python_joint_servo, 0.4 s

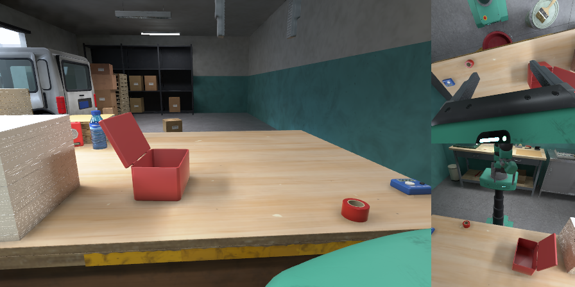R joints -14 3 0 25 1 23 14, 446 110 420, 0 0 -100, 0 100 0, 110. Torso joints 435. Camera 23 208 329, 97 -7 -24, -7 -100 0
arm.servo_j([-0.250, 0.055, -0.009, 0.438, 0.018, 0.409, 0.247])
arm.gripper.move(0.110)
torso.move(0.435)

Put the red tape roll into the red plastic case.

arm.servo_j([-0.233, 0.057, -0.002, 0.445, 0.005, 0.397, 0.232])
arm.gripper.move(0.107)
